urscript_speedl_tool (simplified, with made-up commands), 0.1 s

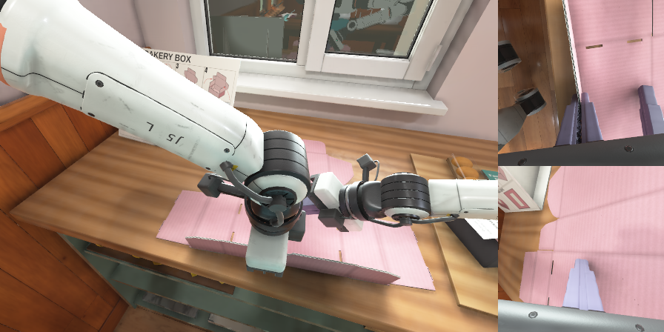R 84 436 346, -60 66 44, 67 72 -18, 0. L 36 404 212, 3 98 17, 19 -18 97, 3. Base. Camera 455, 0 66 75, 100 0 0

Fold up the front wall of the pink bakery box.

right: speedl(in_tool([0.084, -0.081, -0.183, 0.09, -0.12, 0.03]), a=5)
right: rq_move(254)
left: speedl(in_tool([0.000, -0.039, -0.036, -0.01, -0.10, -0.09]), a=5)
left: rq_move(255)
set_base([0.000, 0.000, 0.00])
